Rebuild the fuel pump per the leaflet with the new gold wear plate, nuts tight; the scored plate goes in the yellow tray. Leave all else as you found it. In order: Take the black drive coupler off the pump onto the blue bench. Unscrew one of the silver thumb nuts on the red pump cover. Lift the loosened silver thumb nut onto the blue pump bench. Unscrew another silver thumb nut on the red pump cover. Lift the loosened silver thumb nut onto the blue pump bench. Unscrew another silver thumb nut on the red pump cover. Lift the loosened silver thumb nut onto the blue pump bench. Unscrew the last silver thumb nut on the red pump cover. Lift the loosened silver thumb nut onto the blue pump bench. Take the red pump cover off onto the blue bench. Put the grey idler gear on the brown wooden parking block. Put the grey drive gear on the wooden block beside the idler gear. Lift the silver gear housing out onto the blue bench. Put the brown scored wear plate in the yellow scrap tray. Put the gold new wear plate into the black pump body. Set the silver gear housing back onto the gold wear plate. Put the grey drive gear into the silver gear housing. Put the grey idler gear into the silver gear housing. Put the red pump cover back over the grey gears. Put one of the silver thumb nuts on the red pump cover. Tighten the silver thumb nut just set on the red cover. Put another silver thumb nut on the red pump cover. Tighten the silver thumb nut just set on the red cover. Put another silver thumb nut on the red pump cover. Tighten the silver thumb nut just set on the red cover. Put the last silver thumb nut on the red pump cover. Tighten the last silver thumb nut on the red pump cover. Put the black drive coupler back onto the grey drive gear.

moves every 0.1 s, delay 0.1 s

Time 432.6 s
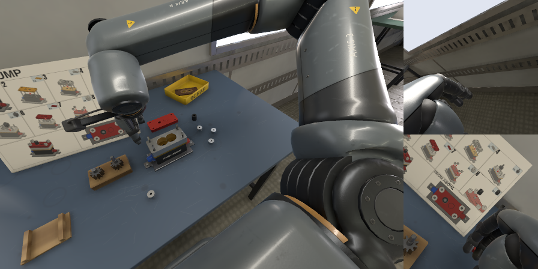C548 R447582322501600500447501585029t517521624i525566625m506566625r487540567e546510329 L343571211500600499598500478096t517513622i529394623m506393625r482393621e410578148

R461522484t500507498i500495499m500495498r500500499e449507498
R471523488t500502500i500498500m500498500r500499500
R481518493t500505499m500498499r500499500
R489513496t501512497i500496498m500496498r500500498
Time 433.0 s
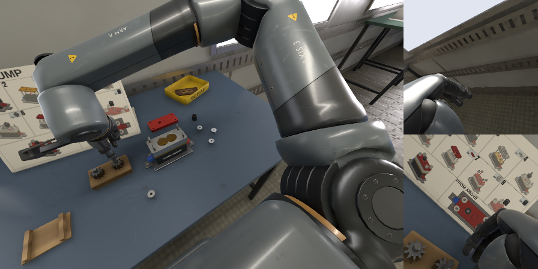C548 R431592315501600499448501585020t517527623i525563624m506563624r487540566e523513328 L343571211500600499598500478096t517513622i529394623m506393625r482393621e410578148

R495506498t500503500i500501500m500501500r500501500
Rt500506498i500497499m500497499r500501499
Rt499496502i500503502m500503502r500500501
Rt500503500i500499500m500499500
Rt500496502i500502501m500502502r500500501
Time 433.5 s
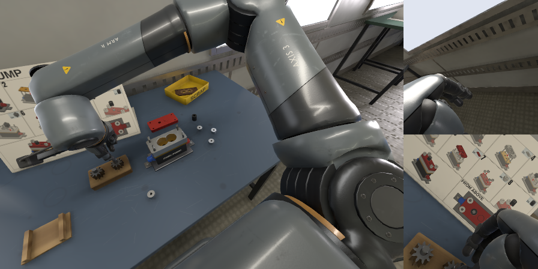C548 R429594314500600499448501585014t517532623i525562624m506562624r487540566e518514328 L343571211500600499598500478096t517513622i529394623m506393625r482393621e410578148

R500503500i500501500m500501501
R500507500
R500512500m500501500
R500515500
